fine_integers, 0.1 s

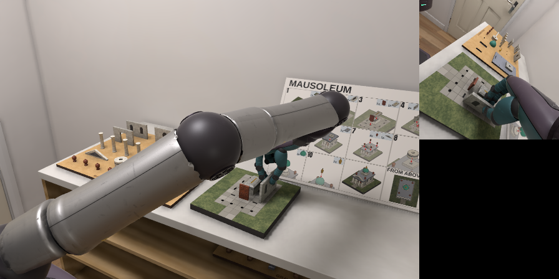R 582 -224 65, 1 3 -100, 4 100 3, 1, tips 14 38 124, 23 54 125, 6 53 126, -10 43 56, -22 42 51. Base. Camera -121 -458 486, 79 46 -40, 50 -86 0
58170,-22417,6524,637,31263,492,97,1425,3774,12414,2349,5393,12528,570,5349,12572,-989,4312,5619,-2195,4210,5096,0,0,0

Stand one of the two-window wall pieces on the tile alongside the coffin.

58159,-22409,6513,634,31268,489,102,1425,3618,12417,2349,5453,12535,573,5403,12575,-999,4335,5614,-2162,4211,5086,-4,13,-1
